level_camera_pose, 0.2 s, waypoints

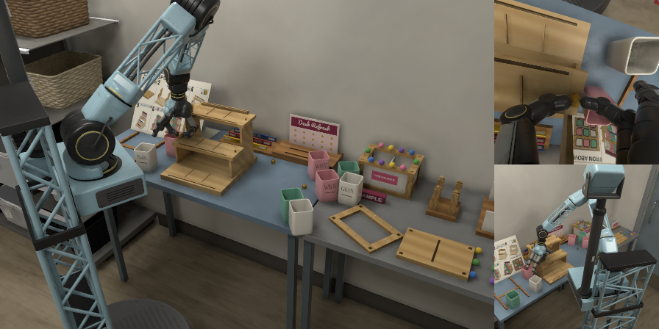R -314 882 1694, -7 100 3, -94 -7 33, 14, tips 0 -21 158, 30 106 170, 0 16 160, -30 106 171. Base. Camera 1020, -2 52 85, 100 3 0
R421720674493600503406493533014t500500500i500500500m500500500r500500500 B500500500

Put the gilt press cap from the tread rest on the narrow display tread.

R422722674493600503406493533000t500502499m500497498r500501499
